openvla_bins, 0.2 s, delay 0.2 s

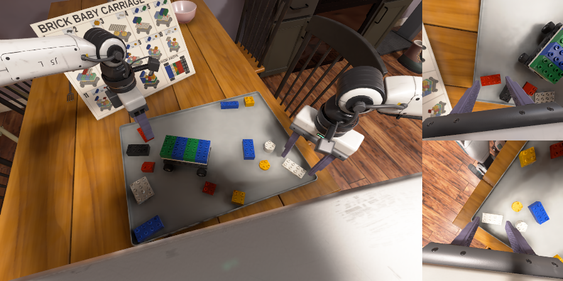R 244 58 536, 0 54 84, -74 -57 37, 72. L -211 -44 602, 0 55 84, 59 68 -44, 72. Base. Head -14 57. Camera 1291, 0 -55 -84

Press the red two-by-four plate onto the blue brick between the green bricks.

128 128 128 128 128 128 144 127 135 138 128 128 128 144 128 128 128 128 128
